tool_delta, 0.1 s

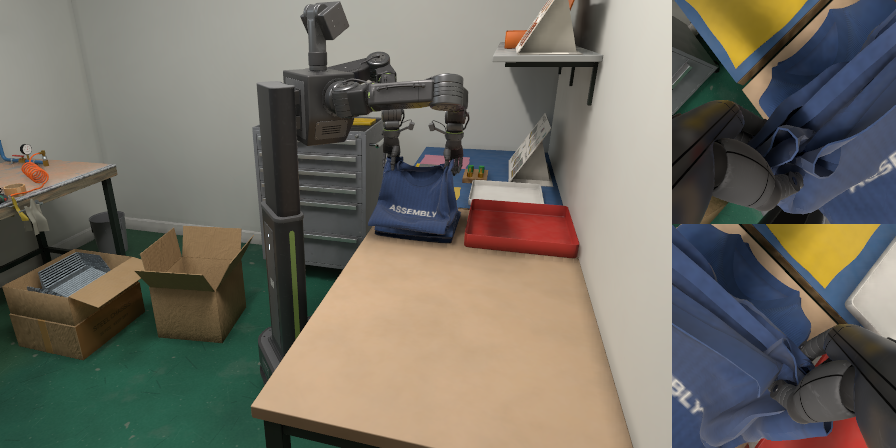R 387 488 1707, -17 82 -55, 25 57 78, 0, tips 20 49 98, 17 70 107, 2 38 106, -11 54 102, -23 55 92. L 198 487 1767, -17 82 -54, -25 -57 -79, 6, tips 14 -36 103, 18 -56 104, 2 -52 107, -11 -49 102, -23 -51 92. Base. Camera 1496, -1 37 93, 100 2 0

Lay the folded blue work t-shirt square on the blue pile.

R499516500502499500500t495506496i500498500m502494496r500501500l500500500 L501484501497501499494t501482491i500509497m502510496r500500500l500500500 B500500500
